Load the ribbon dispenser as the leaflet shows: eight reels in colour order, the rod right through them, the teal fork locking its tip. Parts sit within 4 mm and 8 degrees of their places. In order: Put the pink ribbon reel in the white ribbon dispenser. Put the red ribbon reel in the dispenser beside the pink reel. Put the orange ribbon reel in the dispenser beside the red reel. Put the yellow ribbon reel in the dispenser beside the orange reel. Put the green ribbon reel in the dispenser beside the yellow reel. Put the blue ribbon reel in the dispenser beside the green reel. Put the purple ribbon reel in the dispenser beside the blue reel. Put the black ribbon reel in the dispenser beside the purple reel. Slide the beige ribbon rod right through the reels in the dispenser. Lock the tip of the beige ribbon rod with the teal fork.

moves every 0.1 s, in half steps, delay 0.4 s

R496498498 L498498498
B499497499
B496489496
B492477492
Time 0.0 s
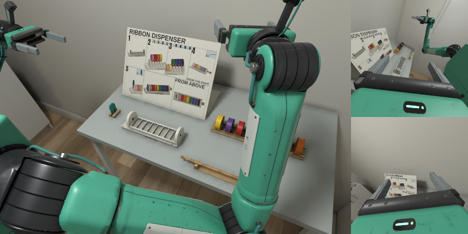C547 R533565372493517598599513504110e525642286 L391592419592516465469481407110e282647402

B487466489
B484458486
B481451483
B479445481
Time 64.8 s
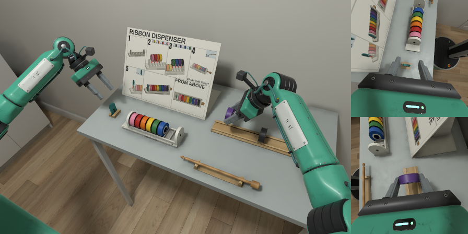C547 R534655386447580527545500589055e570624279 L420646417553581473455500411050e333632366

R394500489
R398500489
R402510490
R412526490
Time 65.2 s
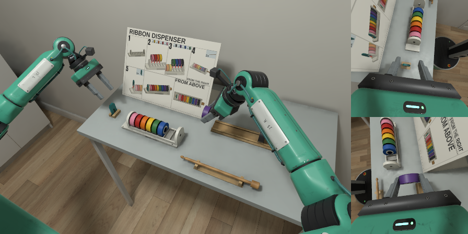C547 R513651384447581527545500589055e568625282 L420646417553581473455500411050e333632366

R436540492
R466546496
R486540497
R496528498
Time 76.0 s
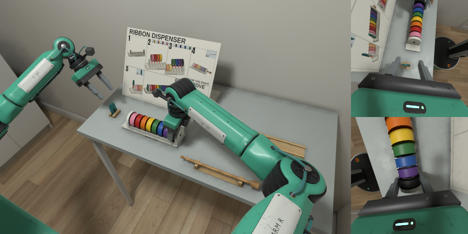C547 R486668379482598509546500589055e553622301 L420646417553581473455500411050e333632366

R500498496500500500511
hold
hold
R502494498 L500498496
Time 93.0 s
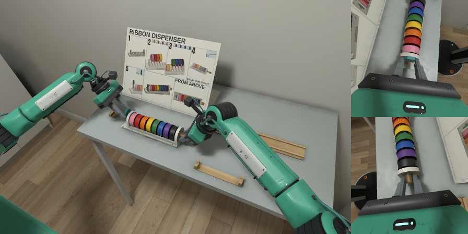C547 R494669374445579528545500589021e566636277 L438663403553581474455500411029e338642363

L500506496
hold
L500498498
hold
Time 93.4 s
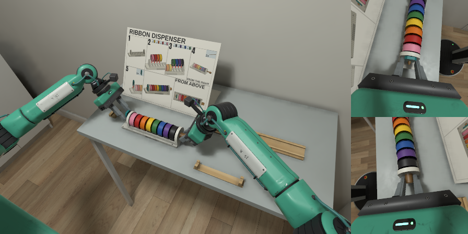C547 R494669374445579528545500589021e566636277 L438666403553581474455500411029e338642362

hold
R500498498500500500521 L500498498500500500514
L500498498500500500513
hold
hold
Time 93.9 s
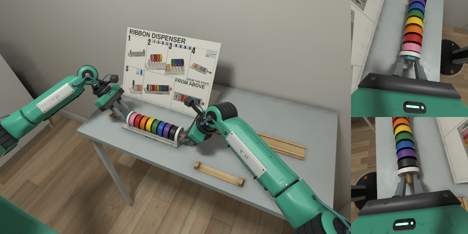C547 R494669374445579528545500589021e566636277 L438667403553581474455500411029e338643362

R504490494 L494490500
R515476489 L486476505
R527458484 L473458512
R536440478 L463440518
R542428477 L457430519
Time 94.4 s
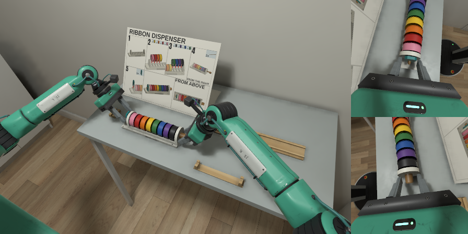C547 R494669374445579528545500589042e566636277 L438667403553581473455500411042e338643362

R542428477 L457430519
R538436478 L463436518
R527450484 L473452512
R519466487 L479466509
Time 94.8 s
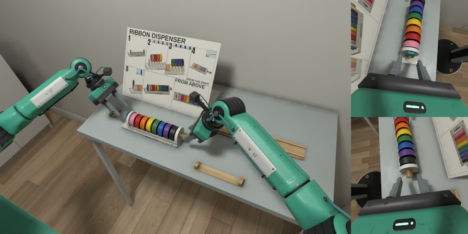C547 R498662372445579528545500589042e570631274 L434660406553581474455500411042e335638363

R513478491 L488476503
R506486494 L494486500
hold
hold
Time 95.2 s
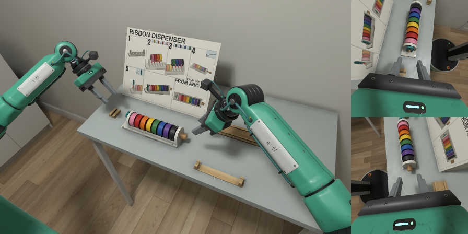C547 R507647367445579528545500589042e575625270 L425645410553581474455500411042e331632365

L500498498
hold
hold
hold
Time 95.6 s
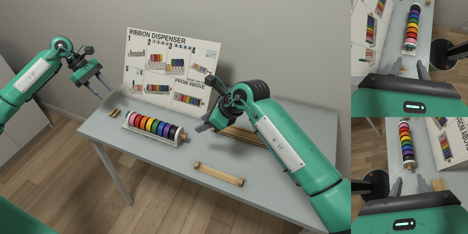C547 R509644366445579528545500589042e576623269 L423642411553581474455500411042e331630365

hold
hold
hold
hold
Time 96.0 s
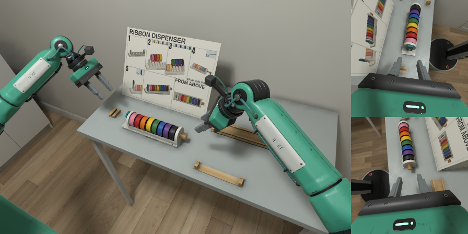C547 R509644366445579528545500589042e576623269 L423642411553581473455500411042e331630365

hold
hold
hold
hold
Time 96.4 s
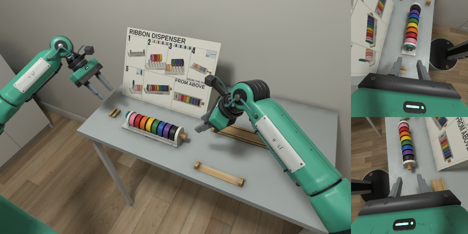C547 R509644366445579528545500589042e576623269 L423642411553581473455500411042e331630365

done
